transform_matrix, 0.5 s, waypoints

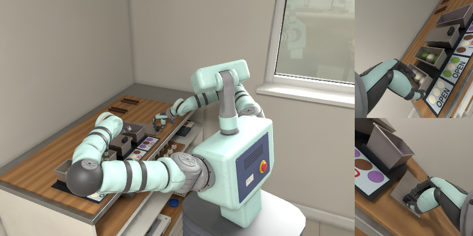R 621 -206 38, 22 6 -97, 94 25 23, 8, tips 11 29 103, 19 49 105, 4 51 105. L 461 271 185, 0 0 -100, -100 0 0, 26, tips 13 -13 105, 12 -65 105, 6 -37 62. Base. Camera -380 798 849, 57 -67 -47, -76 -65 -1
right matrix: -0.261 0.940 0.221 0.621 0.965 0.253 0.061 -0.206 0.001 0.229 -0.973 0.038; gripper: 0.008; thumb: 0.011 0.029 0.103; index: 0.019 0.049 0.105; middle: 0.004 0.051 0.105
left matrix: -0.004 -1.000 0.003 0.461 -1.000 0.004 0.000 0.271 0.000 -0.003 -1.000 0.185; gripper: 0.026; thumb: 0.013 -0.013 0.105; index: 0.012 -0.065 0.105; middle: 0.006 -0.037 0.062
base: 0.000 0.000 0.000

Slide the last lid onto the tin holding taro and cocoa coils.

right matrix: -0.261 0.939 0.222 0.622 0.965 0.254 0.061 -0.206 0.001 0.230 -0.973 0.054; gripper: 0.000; thumb: 0.017 0.046 0.097; index: 0.017 0.038 0.100; middle: 0.004 0.044 0.102
left matrix: -0.002 -1.000 -0.002 0.461 -1.000 0.002 -0.002 0.271 0.002 0.002 -1.000 0.184; gripper: 0.025; thumb: 0.013 -0.013 0.104; index: 0.012 -0.064 0.105
base: 0.000 0.000 -0.001
